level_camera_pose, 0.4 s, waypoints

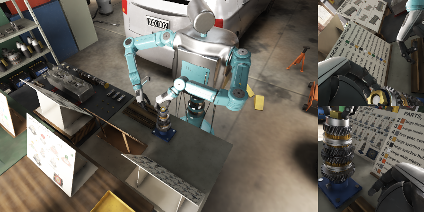R -117 973 891, 49 86 -12, -25 0 -97, 28, tips 15 17 125, 15 76 126, 6 43 74. L -13 851 759, 1 100 0, 99 -1 14, 23, tips 19 -25 124, 26 -62 125, 5 -63 125. Base. Camera 1105, -3 74 68, 100 4 0
R471743473549586488475500403028t500500500i500500500m500500500 L497713440501600500599499514023t500500500i500500500m500500500 B500500500

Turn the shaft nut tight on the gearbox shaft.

Rt500499500 L497713440501600500588499453007t499462484i495519492m500518491
